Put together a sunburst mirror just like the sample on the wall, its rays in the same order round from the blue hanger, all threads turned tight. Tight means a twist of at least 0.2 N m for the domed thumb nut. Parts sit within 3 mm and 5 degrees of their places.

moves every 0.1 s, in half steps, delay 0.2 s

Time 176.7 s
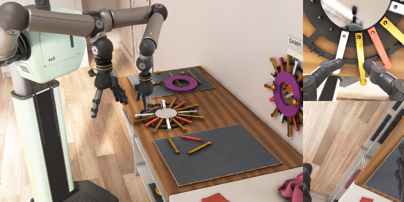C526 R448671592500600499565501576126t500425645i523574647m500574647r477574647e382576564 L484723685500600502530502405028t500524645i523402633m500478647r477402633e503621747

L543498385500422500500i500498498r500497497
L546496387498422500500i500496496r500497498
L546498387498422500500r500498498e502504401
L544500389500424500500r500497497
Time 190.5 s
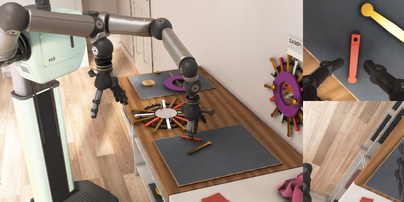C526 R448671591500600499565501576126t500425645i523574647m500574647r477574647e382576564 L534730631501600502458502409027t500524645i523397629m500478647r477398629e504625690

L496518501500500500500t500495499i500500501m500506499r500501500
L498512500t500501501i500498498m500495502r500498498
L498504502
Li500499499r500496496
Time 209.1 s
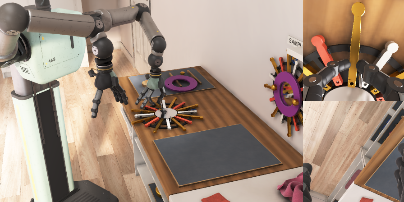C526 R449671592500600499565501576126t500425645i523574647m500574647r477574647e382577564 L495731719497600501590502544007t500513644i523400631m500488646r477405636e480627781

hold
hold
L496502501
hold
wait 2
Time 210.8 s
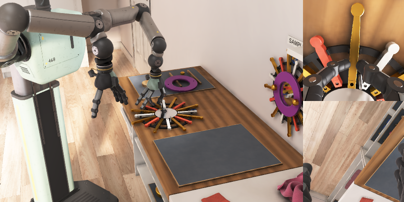C526 R449671591500600499565501576126t500425645i523574647m500574647r477574647e382577564 L495732719497600501590502544007t500513644i523400631m500488646r477405636e480627781

L496490499
L498494500
hold
hold
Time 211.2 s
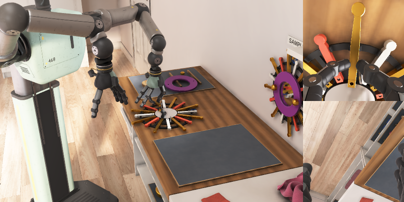C526 R448671592500600499565501576126t500425645i523574647m500574647r477574647e382577564 L495729719497600501590502544007t500513644i523400631m500488646r477405636e479627782

hold
L500500498509500504500
L501502496516502509500
L501504494513502505500
L500506498
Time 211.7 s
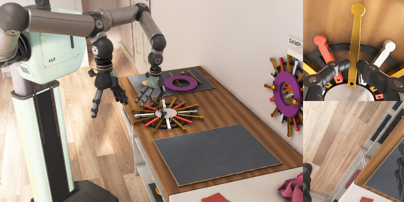C526 R448671592500600499565501576126t500425645i523574647m500574647r477574647e382577564 L495729719496600504590502544007t500513644i523400631m500488646r477405636e481627780

L496506501
L496506501
L498508500
L498508498
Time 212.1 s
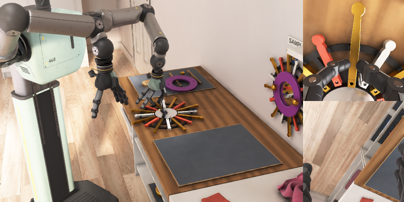C526 R449671591500600499565501576126t500425645i523574647m500574647r477574647e382577564 L496731719494599510590501543007t500513644i523400631m500488646r477405636e486627775

L498506498
hold
L498500502
hold
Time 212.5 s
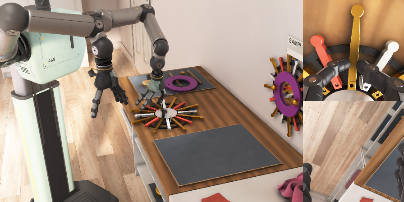C526 R449671591500600499565501576126t500425645i523574647m500574647r477574647e382577564 L495732718494599510590501543007t500513644i523400631m500488646r477405636e486627774

hold
L498500502t500489495i500498498m500519492r500497498
L498500502500500502500t500496499i500499499m500507498r500499499
Lt500501500i500501500m500501500r500499500
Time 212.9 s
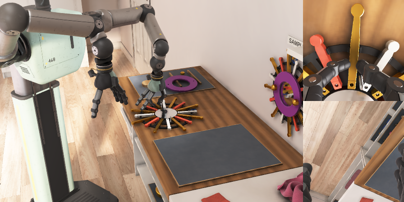C526 R448671591500600499565501576126t500425645i523574647m500574647r477574647e382577564 L496733718494599509590501543007t500513644i523400631m500488646r477405636e486627774

Li500501501m500500499
L496496501m500500499r500501501
L496494501500500498500t500501499m500500499r500501501
L498486500495500495500t500503500m500498500
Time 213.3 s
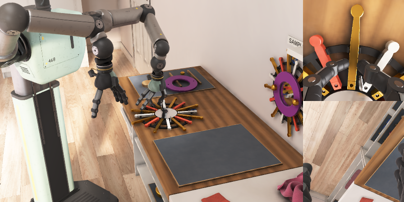C526 R449671591500600499565501576126t500425645i523574647m500574647r477574647e382577564 L496733719493599510590502543011t500514644i523400631m500486646r477404635e486627774

L498474502490500494500t500508500m500493500r500497498
L500456510488498491500t500512500i500499499m500489500r500495496
L505448521488496491500t500510500i500498499
L513458540492494494500t500507501r500496496
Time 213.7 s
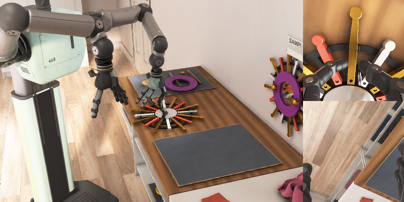C526 R449671591500600499565501576126t500425645i523574647m500574647r477574647e382577564 L496729719496600505590501543018t500519644i523399631m500482646r477405635e483627778

L522476559497494497500r500496496
L532488579500492500500
L538496594500490500500r500497498e452484532
Re502498500 L542500601500488500500e456470524
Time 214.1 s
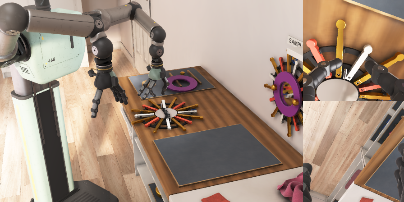C526 R448671592500600499565501576126t500425645i523574647m500574647r477574647e382577564 L500722729500600500588500547034t500527645i523398629m500475646r477402633e470626789

L543498605500488500500r500496496
L545498605502490498500r500497497
L541498597502490498500
L534502587502490500500
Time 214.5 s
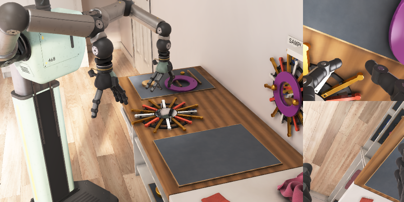C526 R448671592500600499565501576126t500425645i523574647m500574647r477574647e382576564 L509721751499600500584501554035t500527645i523398629m500475646r477400631e460622795

L526504568500492500500
L519502545500494498500
L510500526502496498500
L503500512
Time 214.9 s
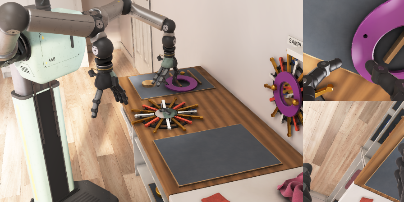C526 R449671592500600499565501576126t500425645i523574647m500574647r477574647e382576564 L516722767499600500581501559035t500527645i523398629m500475646r477398630e456620796

hold
hold
hold
L498500498507500505500t500504500m500496501e517510494
L498504498512500508500t500507500m500493501
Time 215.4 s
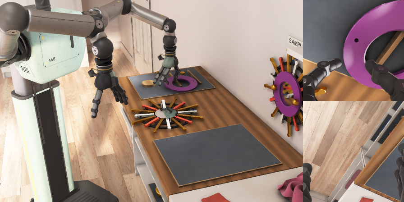C526 R449671591500600499565501576126t500425645i523574647m500574647r477574647e382576564 L518723771500600500580500561035t500527645i523398629m500475646r477398629e456620796

L500508500512500506500t500509500m500491500
L500510500509500504500
L498514500507500503500
L496518501m500498500
